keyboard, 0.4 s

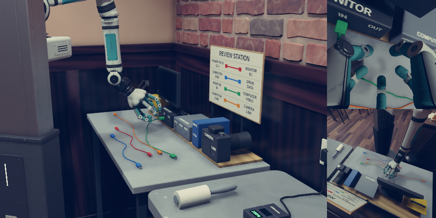R -50 458 1731, 70 71 3, -19 23 -95, 54, tips 0 -35 147, 33 -11 146, 20 28 146, -20 28 146, -33 -11 146. Base. Camera 550, 0 24 97, 100 1 0

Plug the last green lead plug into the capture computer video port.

> d16 r3 s67 e16 j1
